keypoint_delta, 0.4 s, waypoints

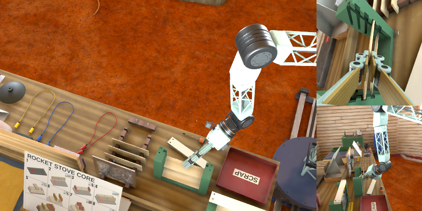R 138 1702 793, -69 60 -39, 25 71 66, 4. Base. Camera 1822, 0 84 55, 100 0 0

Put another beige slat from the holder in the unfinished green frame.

R491525475501504504499497498 B500500500
